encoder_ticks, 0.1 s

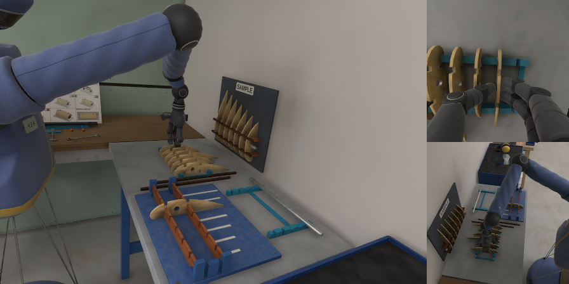R joints 118 -3 -111 96 -62 25 91, 664 242 59, -1 4 -100, -16 99 4, 9, tips 0 -16 176, 15 15 178, -15 15 178. Torso joints 575. Base. Camera 439 -945 497, 32 89 -32, 95 -30 11
3389,2020,780,3140,1343,2337,3078,9,0,-16,176,15,15,178,-15,15,178,575,0,0,2048

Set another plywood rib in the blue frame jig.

3389,2020,780,3141,1343,2337,3078,1,0,-11,176,15,10,178,-15,10,178,575,0,0,2048
